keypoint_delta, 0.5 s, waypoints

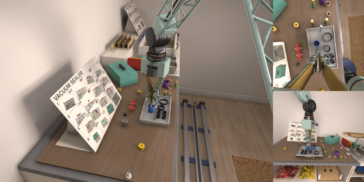R 98 573 793, 0 100 0, 89 0 -45, 4. Base. Camera 674, 1 55 84, 100 -2 0

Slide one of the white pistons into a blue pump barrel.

R499504499493500507511500497 B500500500
